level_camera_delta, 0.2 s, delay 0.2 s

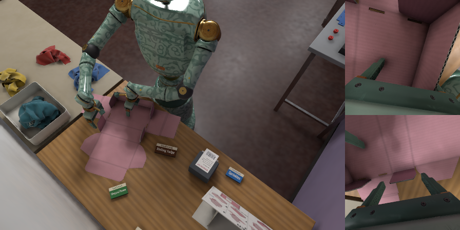R -426 1254 704, 10 99 -3, -30 0 -95, 97. L -258 1318 817, -16 99 5, 30 0 96, 93. Base. Camera 1334, 0 86 50, 100 0 0

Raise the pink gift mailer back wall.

R501523509500500500500 L500510497502501500501 B500500500
